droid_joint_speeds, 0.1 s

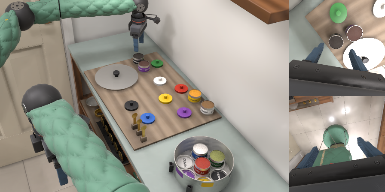R joints 130 45 -87 144 -48 86 -82, 348 -98 261, 0 0 -100, 0 -100 0, 110. L joints 112 52 -115 69 105 -88 -30, 912 563 115, 0 -1 -100, -69 -72 0, 72. Torso joints 467. Base. Camera 283 -725 975, 35 69 -63, 89 -45 1

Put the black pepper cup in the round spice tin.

[0.00, 0.00, 0.00, 0.00, 0.00, 0.00, 0.00, 0.00, -0.06, 0.01, 0.01, 0.00, -0.02, 0.05, 0.00, 0.35, 0.001, 0.000, 0.000, 0.00]
